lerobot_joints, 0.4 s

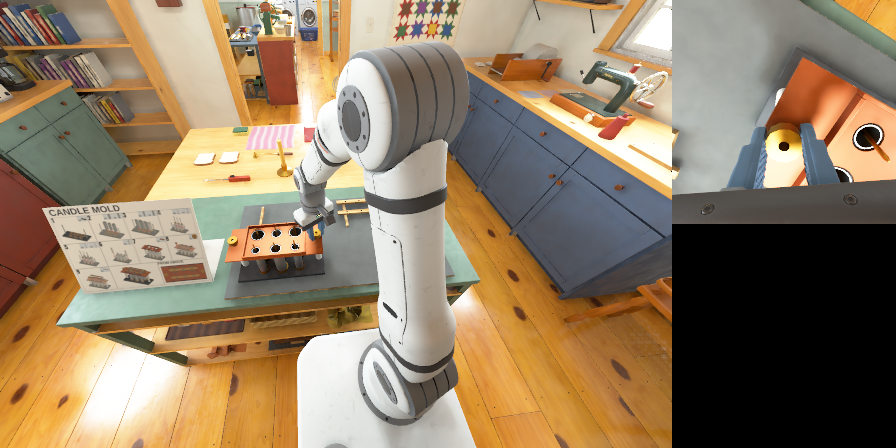R joints -20 19 121 0 40 168, 464 148 163, 0 0 -100, -54 84 0, 27. Torso joints 511. Base. Head -7 49. Camera 1 141 739, 65 -8 -75, -12 -99 0
{"j1.pos": -20.1, "j2.pos": 18.9, "j3.pos": 121.4, "j4.pos": 0.0, "j5.pos": 39.8, "j6.pos": 167.6, "grip.pos": 25, "t1.pos": 510.7, "forward.pos": 0.0, "left.pos": 0.0, "turn_left.pos": 0.0, "pan.pos": -7.0, "tilt.pos": 49.0}

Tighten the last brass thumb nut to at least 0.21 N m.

{"j1.pos": -20.1, "j2.pos": 19.0, "j3.pos": 121.4, "j4.pos": 0.0, "j5.pos": 39.7, "j6.pos": 167.7, "grip.pos": 38, "t1.pos": 510.7, "forward.pos": 0.1, "left.pos": 0.0, "turn_left.pos": 0.0, "pan.pos": -6.9, "tilt.pos": 49.0}
